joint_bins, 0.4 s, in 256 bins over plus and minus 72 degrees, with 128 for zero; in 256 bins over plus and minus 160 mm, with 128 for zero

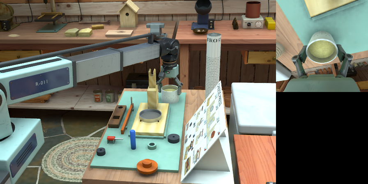R joints 34 84 211 211 0 -84 -19, 779 -488 755, 0 0 -100, 26 97 0, 83. Torso joints 581. Base. Camera -827 -622 1487, 90 16 -41, 16 -99 -5

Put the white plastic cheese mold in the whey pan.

128 134 126 126 128 123 128 201 128 128 128 128
